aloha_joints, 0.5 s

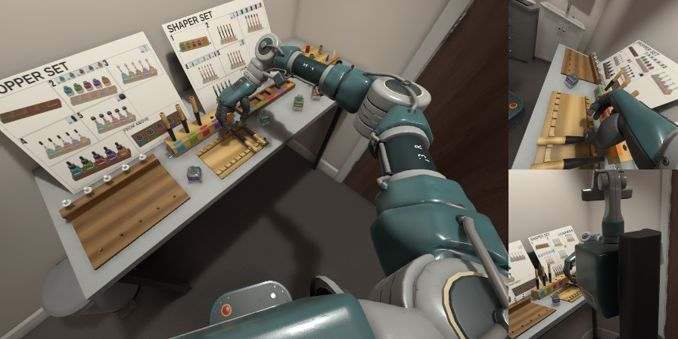R joints 80 34 -83 64 -52 77 110, 588 -75 85, -15 14 -98, -8 98 15, 25, tips 15 27 124, 24 67 125, 6 67 125, -10 40 66, -21 39 60. Torso joints 644. Base. Camera 123 -21 532, 53 -14 -83, -25 -97 0
[1.403, 0.594, -1.456, 1.109, -0.910, 1.345, 1.918, 0.26, 0.015, 0.027, 0.124, 0.024, 0.067, 0.125, 0.006, 0.067, 0.125, -0.010, 0.040, 0.066, -0.021, 0.039, 0.060, 0.644, 0.000, 0.000, 0.000]

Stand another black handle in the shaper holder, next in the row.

[1.474, 0.569, -1.544, 1.206, -1.096, 1.411, 1.778, 0.26, 0.015, 0.027, 0.124, 0.023, 0.066, 0.125, 0.006, 0.066, 0.124, -0.010, 0.040, 0.066, -0.021, 0.039, 0.060, 0.644, 0.000, 0.000, 0.000]
